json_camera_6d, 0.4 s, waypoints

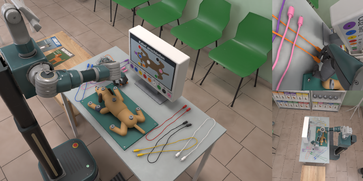R -109 -36 1666, 6 89 46, 98 -15 15, 13, tips 17 27 106, 17 66 108, 6 43 74, -10 40 66, -21 39 60. Base. Camera 1209, 0 -67 -74
{"arm": {"position": [-0.109, -0.036, 1.666], "rotation": [-0.206, -0.440, 0.874, 0.977, -0.151, 0.154], "gripper": 0.013, "thumb": [0.017, 0.027, 0.106], "index": [0.017, 0.066, 0.108], "middle": [0.006, 0.043, 0.074], "ring": [-0.010, 0.040, 0.066], "little": [-0.021, 0.039, 0.060]}, "base": [0.000, 0.000, 0.000]}

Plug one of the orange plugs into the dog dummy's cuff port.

{"arm": {"position": [-0.109, -0.033, 1.667], "rotation": [-0.206, -0.439, 0.875, 0.976, -0.154, 0.153], "gripper": 0.009, "thumb": [0.018, 0.031, 0.106], "index": [0.017, 0.062, 0.108], "middle": [0.006, 0.043, 0.074], "ring": [-0.010, 0.040, 0.066], "little": [-0.021, 0.039, 0.060]}, "base": [0.000, 0.000, 0.000]}
